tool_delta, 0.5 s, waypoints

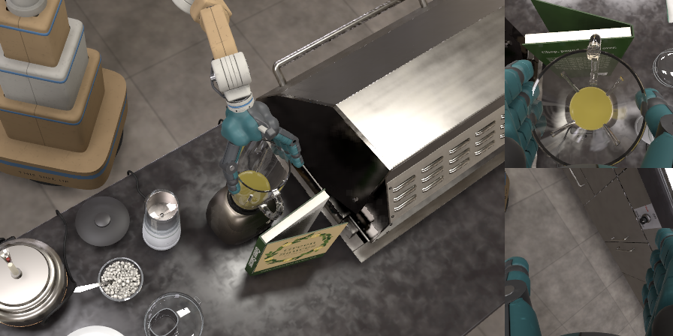R -852 1541 759, 36 89 -29, 3 -33 -95, 156, tips 0 -96 181, 43 93 184, 14 93 184, -14 93 184, -43 93 184. L 206 1401 659, 35 81 -46, -81 2 -58, 133, tips 0 79 182, 43 -79 184, 14 -79 184, -14 -79 184, -43 -79 184. Camera 1739, 12 90 42, 99 -13 0

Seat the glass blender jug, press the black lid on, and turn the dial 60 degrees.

R500500500 L497502496500500499485t500483503i500508502m500509502r500509502l500508502
